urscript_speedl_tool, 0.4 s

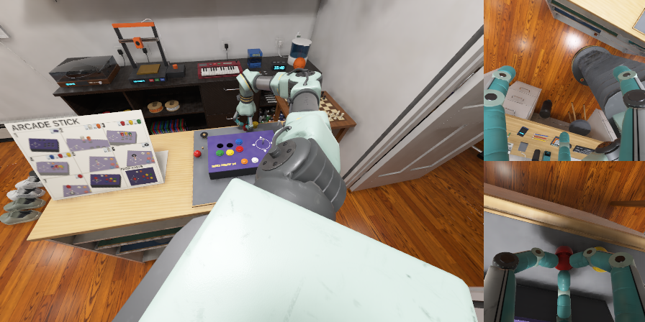R 22 566 683, 0 100 0, 100 0 -9, 18, tips 0 -18 132, 15 8 133, -15 8 132. L -432 132 -85, 0 100 0, 46 0 89, 142, tips 0 82 147, 71 -41 147, -71 -41 147. Base. Head -62 52. Camera 604, 0 79 62, 100 0 0

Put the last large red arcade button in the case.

speedl(in_tool([-0.004, -0.002, -0.119, 0.00, 0.00, 0.00]), a=5) # right
rq_move(249) # right
set_thumb([0.000, 0.000, 0.000]) # right
set_index([0.000, 0.000, 0.000]) # right
set_middle([0.000, 0.000, 0.000]) # right
speedl(in_tool([0.000, 0.000, 0.000, 0.00, 0.00, 0.00]), a=5) # left
rq_move(0) # left
set_thumb([0.000, 0.000, 0.000]) # left
set_index([0.000, 0.000, 0.000]) # left
set_middle([0.000, 0.000, 0.000]) # left
set_base([0.000, 0.000, 0.000])
set_head([0.00, 0.00])
